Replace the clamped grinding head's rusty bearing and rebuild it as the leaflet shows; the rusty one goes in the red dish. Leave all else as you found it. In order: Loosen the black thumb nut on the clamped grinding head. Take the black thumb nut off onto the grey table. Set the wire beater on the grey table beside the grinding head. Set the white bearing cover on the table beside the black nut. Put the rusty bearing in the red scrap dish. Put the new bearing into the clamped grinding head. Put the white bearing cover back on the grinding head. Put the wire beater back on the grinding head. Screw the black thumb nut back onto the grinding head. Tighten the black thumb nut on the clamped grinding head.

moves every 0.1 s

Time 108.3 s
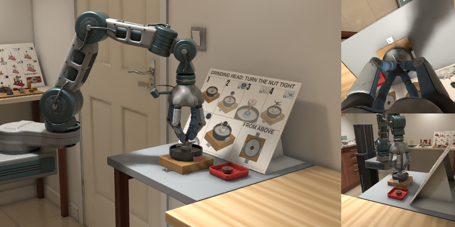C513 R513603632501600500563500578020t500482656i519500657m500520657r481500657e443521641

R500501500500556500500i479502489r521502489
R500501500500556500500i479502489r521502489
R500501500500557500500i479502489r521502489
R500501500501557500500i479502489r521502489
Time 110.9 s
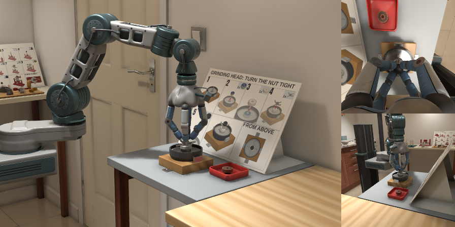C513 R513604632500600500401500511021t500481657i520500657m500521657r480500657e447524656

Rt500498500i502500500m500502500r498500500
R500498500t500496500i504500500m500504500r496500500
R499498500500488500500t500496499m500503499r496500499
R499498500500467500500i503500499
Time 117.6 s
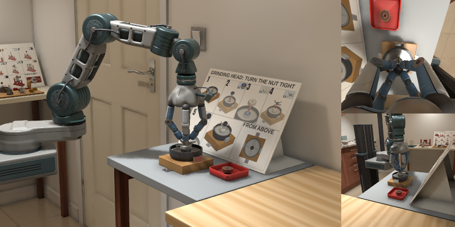C513 R513604632500600500400500510020t500481657i519500657m500520657r481500657e446524656

hold
hold
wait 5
R500498500t500507497i488500495m500489495r511500495
R500497500t500501500i501500500m500499500r501500500
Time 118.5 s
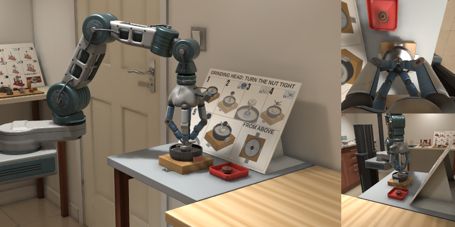C513 R513603632500600500401500511021t500480657i520500658m500520657r480500657e446524656

R500496500t500498500i502500500m500502500r498500500
R499496500500497500500t500496500i504500500m500504500r496500500
R499497500500478500500t500494499i505500499m500505499r495500499
R500499500500457500500m500505500r495500500e498497493
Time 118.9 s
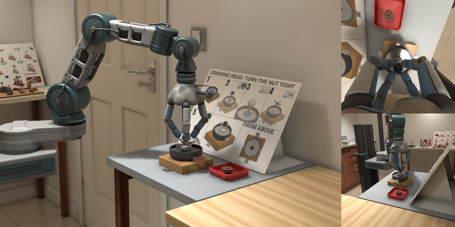C513 R513602632500600500401500490030t500475657i524500658m500525657r476500657e446523656

R500500500500447500500t500497500m500503500r497500500
R500500499500445500500
R500500501500444500500
R500500500500444500500
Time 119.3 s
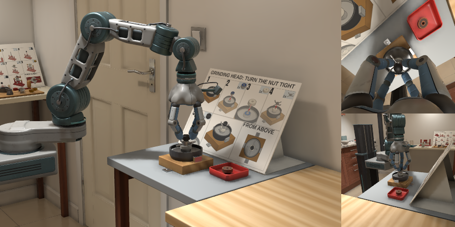C513 R513602632500600500431500428034t500473657i526500657m500526657r474500657e445522653

R500500499500444500500
R500500500500445500500
R500500501500445500500
R500500500500444500500
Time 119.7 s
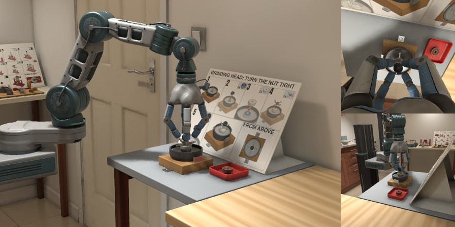C513 R513602632500600500514500401034t500473657i527500657m500526657r474500657e445522651

R500500500500444500500
R500500500500445500500
R500500500500445500500
R500500500500444500500
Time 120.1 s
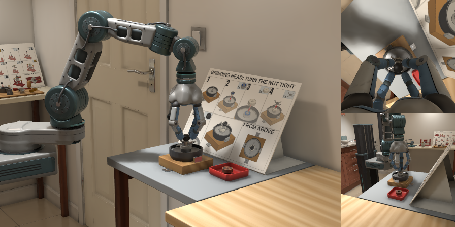C513 R513602632501600500581499442034t500473657i527500657m500526657r474500657e444521648

R500500500500444501500
R500501500500444501500
R500501500500445500500e498500489
R499501500500445500500
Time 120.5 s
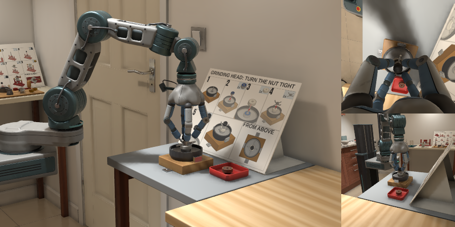C513 R513603632500600500598500518034t500473657i527500657m500526657r474500657e444521645

R499501500500445500500
R500501501500444500500
R500501500500444500500
R500501499500445500500
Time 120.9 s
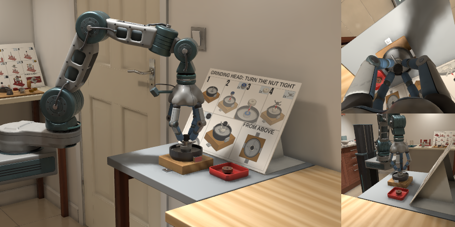C513 R513603632500600500554500584034t500473657i527500657m500526657r474500657e443521642

R500501500500445500500
R500500500500448500500
R500499500500467500500
R500500500500487500500
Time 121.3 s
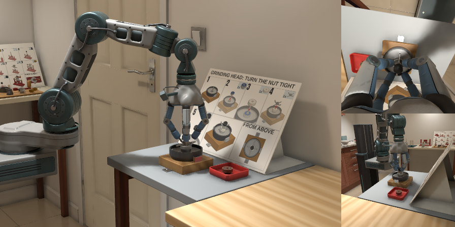C513 R513603632500600500498500600034t500473657i527500657m500526657r474500657e443522639

hold
hold
hold
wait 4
Rt500505500i496500500m500496500r505500500
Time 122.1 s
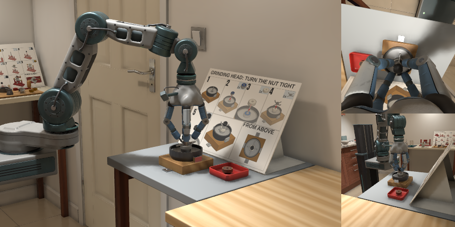C513 R513603632500600500498500600034t500473657i527500657m500526657r474500657e443522639

hold
Rt500505500i496500500m500496500r505500500
Rt500505500i495500500m500496500r505500500
Rt500505500m500496500r505500500
Rt500500499i495500500m500496500r500500499
Rt500504498i496500498m500496498r506500497
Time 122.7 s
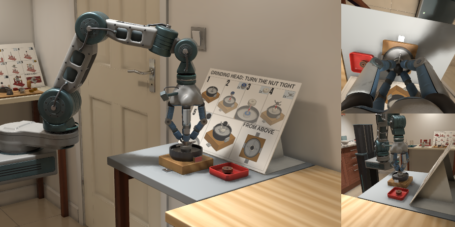C513 R513603632500600500498500600024t500479658i521500658m500521658r478500658e443522639

Rt500509496i488500494m500488494r514500493
R500501500t500512495i485500492m500485492r518500492
Rr517500492
R500500500500512500500
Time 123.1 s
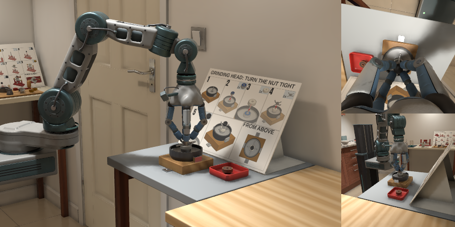C513 R513603632500600500499500600021t500481657i520500657m500520657r480500657e443522639

R500500500500534500500
R500500500500550500500
R500500500500555500500t500512494i483500491m500483491r518500490
R500500500500555500500t500513493i481500490m500481490r520500489
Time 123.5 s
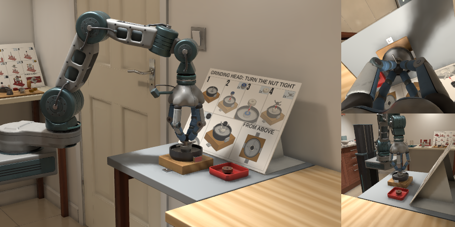C513 R513604632500600500556500583021t500481657i520500657m500520657r480500657e443522642

R500500500500556500500t500514492i479500488m500479488r523500487
R500500500500556500500t500514493r522500488
R500500500500556500500
R500500500500556500500
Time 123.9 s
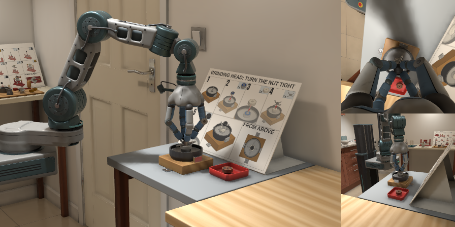C513 R513604632500600500599500517020t500481657i519500657m500520657r481500657e444521645

R500500500500555500500
R500500500500555500500
R500500500500556500500
R500500500500556500500e500500504
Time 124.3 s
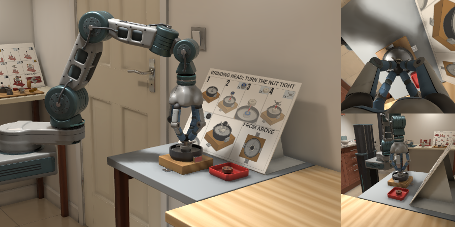C513 R513604632500600500574500433020t500481657i519500657m500520657r481500657e445522648

R500500500500556500500
R500500500500555500500
R500500500500556500500
R500500500500556500500
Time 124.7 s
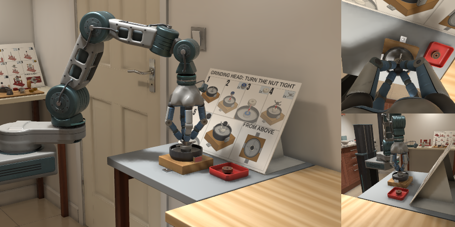C513 R513604632500600500502500400020t500481657i519500657m500520657r481500657e445522650

R500500500500556500500
R500500500500555500500
R500500500500555500500
R500500500499556500500
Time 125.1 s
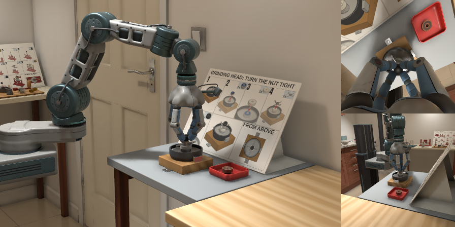C513 R513604632500600500430500429020t500481657i519500657m500520657r481500657e446523653

R499500500499556500500
R499500500500556500500
R499500500500555500500
R499500500500543500500
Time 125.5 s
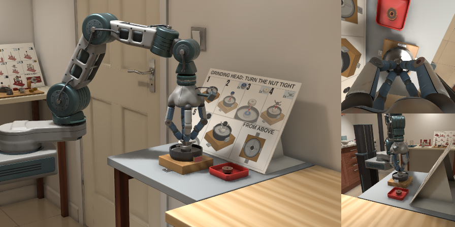C513 R513604632500600500400500500020t500481657i519500657m500520656r481500657e446523655

R500500500500522500500
hold
Rt500512494i482499490m499483491r519499490
R499500500499500500500t500510496i486499493m499486493r516499492
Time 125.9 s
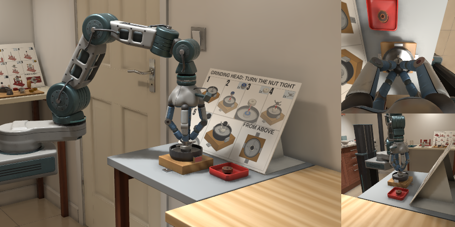C513 R513604632500600500401500511020t500481657i519500657m500520657r481500657e447524656

Ri486499493m499486493
R500500500500500500500m499486493r516499492
Rt500512494i483499491m499484492r518499491
Rt500510495i485499492m499486493r516499492
Rt500507497i489499495m499489495r512499495
R499499500t500502499i496500498m500496498r504500498
R499498500t500499500i501500500m500501500r499500500
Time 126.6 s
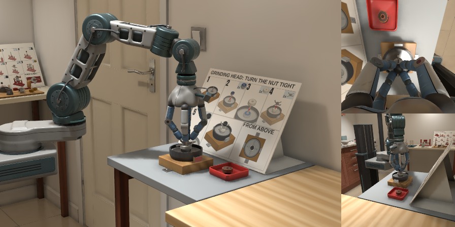C513 R513604632500600500401500511021t500481657i520500657m500520657r480500657e446524656

R500497500t500497500i503500500m500503500r497500500
R500497500500496500500t500495500i505500500m500505500r495500500
R500498500500478500500
R500499500500457500500m500502500
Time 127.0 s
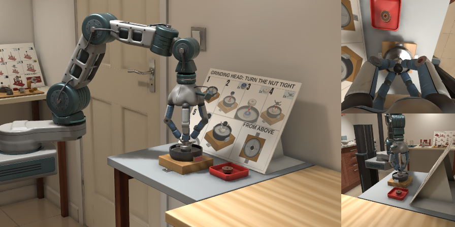C513 R513603632500600500400500506029t500476657i524500657m500524657r476500658e446523656

R500500500500447500500t500498500m500501500
R500500500500445500500r499500500
R500500500500444500500i501500500m500501500
R500500500500444500500e497497491
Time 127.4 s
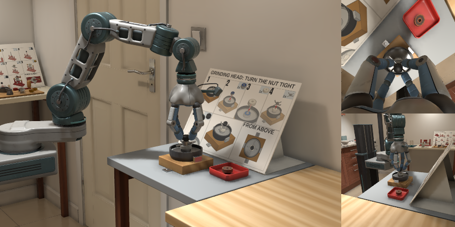C513 R513603632500600500430500428033t500474657i526500657m500525657r474500658e446523654

R500500500500444500500
R500500499500444500500
R500500500500445500500
R500500500500445500500
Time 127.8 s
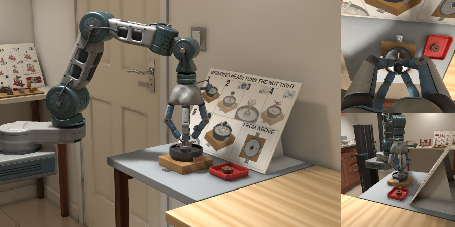C513 R513603632500600500504500400034t500473657i526500657m500526657r474500658e445522651

R499500500500444500500
R500500501500444500500
R500499500500445500500
R500499500500445500500
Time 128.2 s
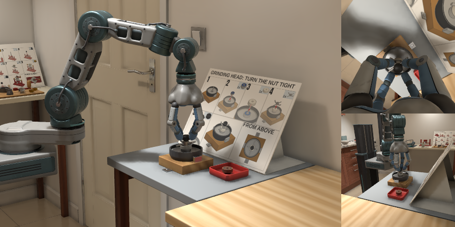C513 R513603632501600500575499434034t500473657i526500657m500526657r474500658e444521648

R500500500500444501500
R500501500500444501500
R500502500500445500500
R500501500500445500500
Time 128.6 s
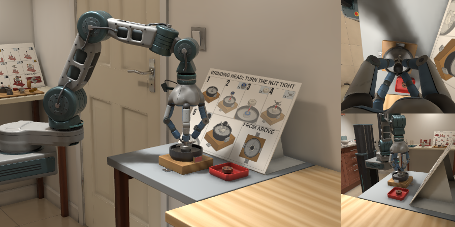C513 R513603632500600500600500508034t500473657i526500657m500526657r474500658e444521645

R500501500500444500500
R500501500500444500500
R500501500500445500500
R500501500500445500500
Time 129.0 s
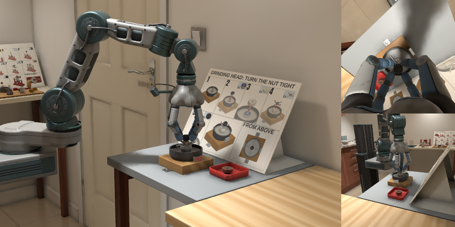C513 R513603632500600500570500571034t500473657i526500657m500526657r474500658e443521642

R500501500500444500500
R500500500500448500500
R500500500500467500500
hold
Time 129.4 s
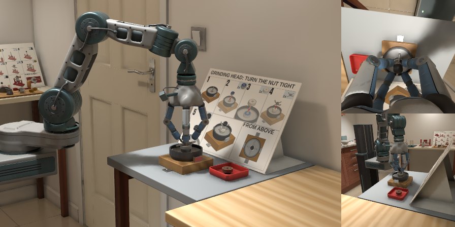C513 R513604632500600500499500600034t500473657i526500657m500526657r474500658e443522640

R500500500500498500500
hold
hold
Rt500505500i496500500m500496500r505500500
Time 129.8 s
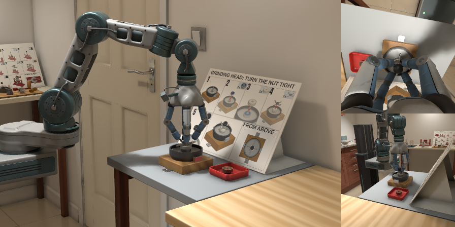C513 R513604632500600500497500600034t500474657i526500657m500526657r474500658e443522640

hold
Rt500505500i496500500r505500500
Rt500505500i496500500m500496500r505500500
Rt500505500i496500501m500496501r505500500
Rt500500499i496500501r501500500
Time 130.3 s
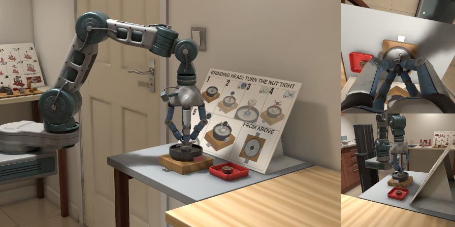C513 R513604632500600500498500600023t500480658i522500658m500521657r479500658e443522640

Rt500504498i496500498m500497498r505500497
Rt500509495i488500493m500488493r514500492
Rt500514493i481500489m500482489r521500488
Rt500511495i485500492m500486493r517500492
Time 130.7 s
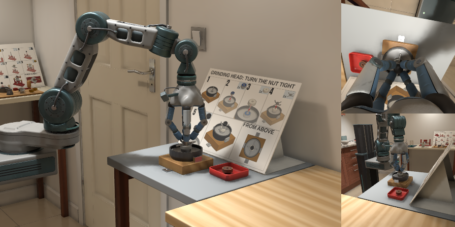C513 R513604632500600500498500600020t500481657i520500657m500520657r481500657e443522640

R499499500500512500500
R499499500500534500500
R500499500500550500500r516500492e500499503
R500499500500555500500t500511495i484500492m500484492r518500491
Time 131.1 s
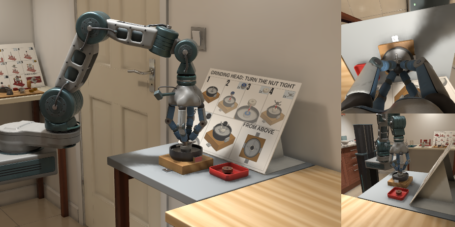C513 R513604632500600500538500592020t500481657i520500657m500520657r481500657e443522641

R500499500500555500500t500513494i482500490m500482490r520500489
R500499501500556500500t500514493i479500489m500480489r522500488
R500499500500556500500
R500499500500555500500
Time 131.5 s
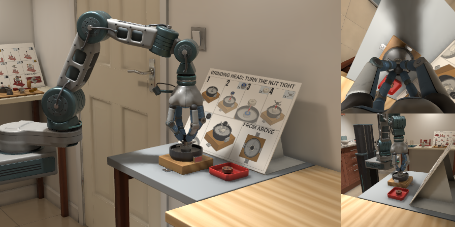C513 R513604632500600500593500536020t500481657i520500657m500520656r481500657e444521644

R500499500500555500500
R500499500500556500500
R500499500500556500500
R500499500500556500500
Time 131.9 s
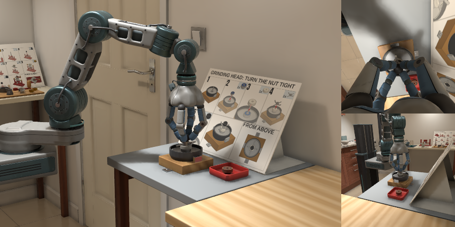C513 R513604632500600500595500467020t500481657i520500657m500520656r481500657e445521647

R500499500500556499500
R500499500500556499500
R500499500500555500500
R500499500500555500500
